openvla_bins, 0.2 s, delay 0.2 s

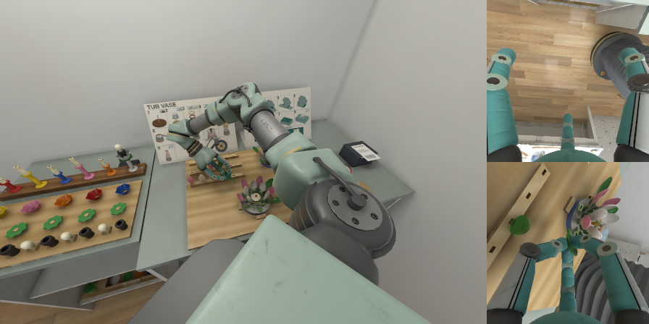R -72 55 668, 67 65 34, 31 17 -94, 2, tips 0 -7 146, 10 6 146, -7 4 145. L -620 197 185, 0 71 70, 63 -54 55, 142, tips 0 82 147, 71 -41 147, -71 -41 147. Base. Head -51 45. Camera 613, 0 -71 -70

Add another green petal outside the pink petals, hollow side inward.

133 136 128 133 137 127 0 128 128 128 127 127 127 128 129 128 128 128 128 128 128 128 255 128 128 128 128 128 128 128 128 128 128 128 128 128 128
